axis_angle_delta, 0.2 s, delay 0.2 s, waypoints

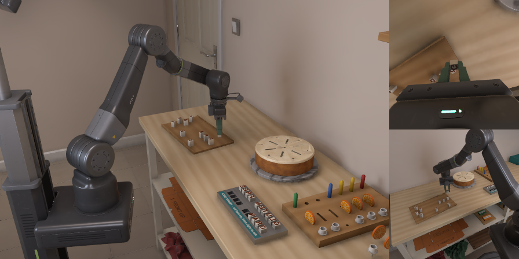R 529 355 77, 0 0 -100, -3 -100 0, 19. Base. Camera 340 -1179 802, 5 91 -42, 100 -7 -4

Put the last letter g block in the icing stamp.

position: 0.4 -8.1 1.0; rotation: -0.01 -0.01 -1.00 38.2; gripper: 1.3
base: 0.0 0.1 0.0
